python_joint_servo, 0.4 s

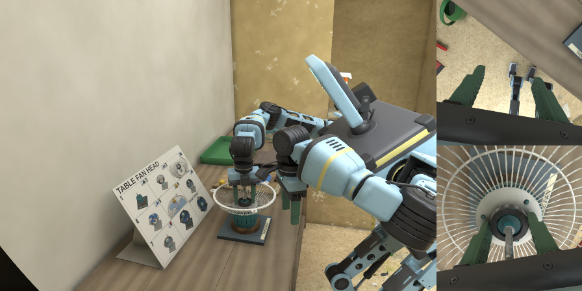R joints 143 10 -106 79 112 -83 157, 545 -15 121, 0 0 -100, -100 3 0, 49. L joints 143 50 -84 107 -70 107 -120, 465 251 222, -1 0 -100, 0 -100 0, 66. Torso joints 335. Base. Camera 710 975 692, -8 -94 -33, -99 10 -6
right.servo_j([2.490, 0.172, -1.846, 1.382, 1.961, -1.445, 2.737])
right.gripper.move(0.049)
left.servo_j([2.492, 0.878, -1.474, 1.862, -1.223, 1.863, -2.096])
left.gripper.move(0.066)
torso.move(0.335)
base.move(0.000, 0.000, 0.000)

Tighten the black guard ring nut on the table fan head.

right.servo_j([2.492, 0.171, -1.849, 1.382, 1.963, -1.443, 2.797])
right.gripper.move(0.040)
